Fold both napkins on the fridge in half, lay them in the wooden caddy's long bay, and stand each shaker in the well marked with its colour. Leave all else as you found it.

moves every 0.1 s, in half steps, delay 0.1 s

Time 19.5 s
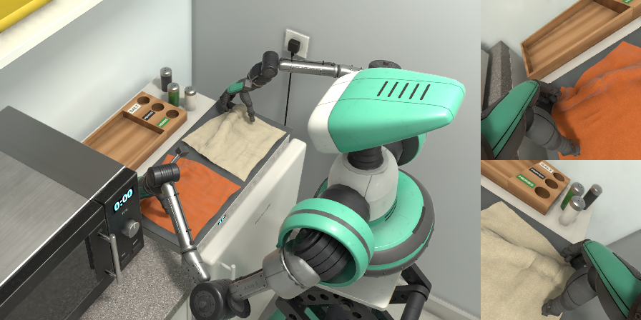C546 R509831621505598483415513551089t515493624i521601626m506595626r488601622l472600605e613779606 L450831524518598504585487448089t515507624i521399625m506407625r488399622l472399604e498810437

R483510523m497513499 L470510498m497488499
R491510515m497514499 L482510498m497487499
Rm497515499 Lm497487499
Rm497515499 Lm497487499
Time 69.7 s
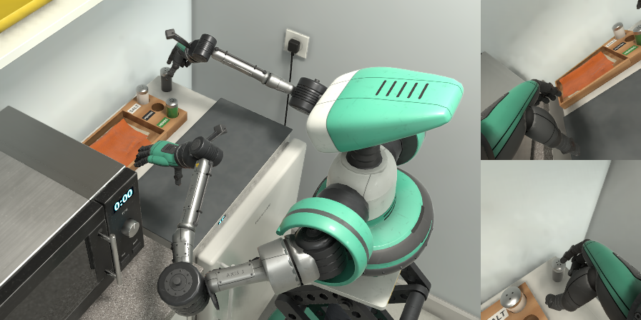C546 R454806644446584500500500600043t515507625i515586626m506544574r490540566l479539559e559786590 L459798527479597513583525449092t515507625i521400625m504400625r487399622l473401605e482780425

R493502544502504511500
R496500520
R499498506
hold
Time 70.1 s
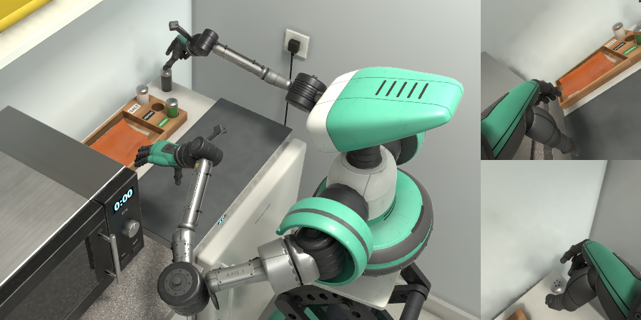C546 R453806654440580501502500600043t515507625i515586626m506544574r490540566l479539559e557782590 L459798527479597513583525449092t515507625i521400625m504400625r487399622l473401605e482780425

hold
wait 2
R500502500
hold
hold
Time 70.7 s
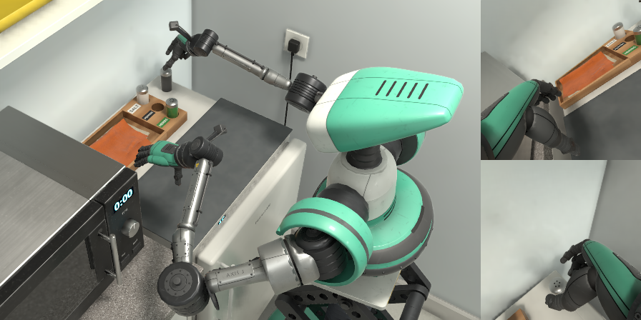C546 R453806655440580502502500600043t515507625i515586626m506544574r490540566l479539559e557782590 L459798527479597513583525449092t515507625i521400625m504400625r487399622l473401605e482780425

hold
R500514502t500504500i500497500
R497534504
R495552503500498500500
R498556502t500504500i500497500
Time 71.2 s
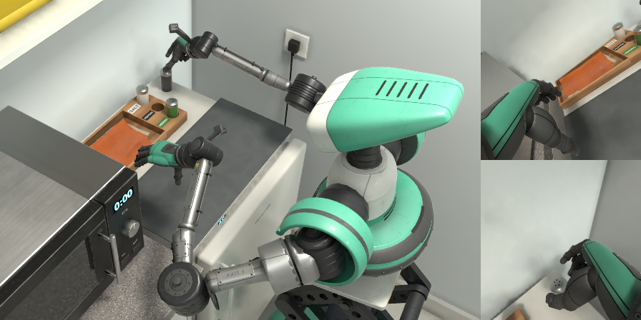C546 R452810655440580502502500600039t515510625i515584626m506544574r490540566l479539559e556783589 L459798526479597513583525449092t515507625i521400625m504400625r487399622l473401605e482780425

R500548500i500497500
R500534500t500503500i500496500
R500518500t500503500i500495500
Rt500504500i500495500
